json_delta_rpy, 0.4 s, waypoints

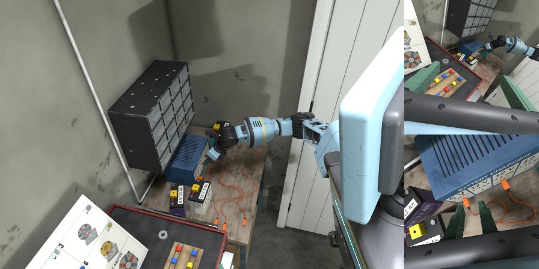R 502 -540 137, 52 -11 -85, -45 -88 -16, 26. L 481 87 414, 23 -93 -28, -96 -27 12, 110. Base. Camera 397 331 1077, 10 -75 -66, -99 -5 -9

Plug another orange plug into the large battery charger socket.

{"right": {"position": {"x": -33.1, "y": -65.7, "z": 66.7}, "rotation": {"roll": -1.6, "pitch": 1.7, "yaw": -16.5}, "grip": 0.33}, "left": {"position": {"x": 0.0, "y": -0.2, "z": 0.0}}}
